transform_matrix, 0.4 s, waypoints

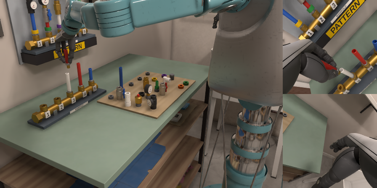R 378 -293 261, 0 0 -100, 100 0 0, 96, tips 15 -12 123, 21 106 124, 4 106 125. L 549 490 215, 0 0 -100, -97 -22 0, 6, tips 15 -36 124, 22 -57 125, 4 -58 125. Base. Camera -410 901 529, 70 -57 -42, -64 -77 -1
right matrix: -0.001 1.000 0.000 0.378 1.000 0.001 0.000 -0.293 0.000 0.000 -1.000 0.261; gripper: 0.096; thumb: 0.015 -0.012 0.123; index: 0.021 0.106 0.124; middle: 0.004 0.106 0.125
left matrix: 0.225 -0.974 0.001 0.549 -0.974 -0.225 0.001 0.490 -0.001 -0.001 -1.000 0.215; gripper: 0.006; thumb: 0.015 -0.036 0.124; index: 0.022 -0.057 0.125; middle: 0.004 -0.058 0.125
base: 0.000 0.000 0.000

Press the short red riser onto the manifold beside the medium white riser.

right matrix: 0.000 1.000 0.000 0.378 1.000 0.000 0.000 -0.293 0.000 0.000 -1.000 0.261
left matrix: 0.258 -0.966 0.001 0.541 -0.966 -0.258 -0.003 0.554 0.003 0.000 -1.000 0.143; gripper: 0.000; thumb: 0.016 -0.050 0.119; index: 0.021 -0.048 0.122; middle: 0.005 -0.054 0.123
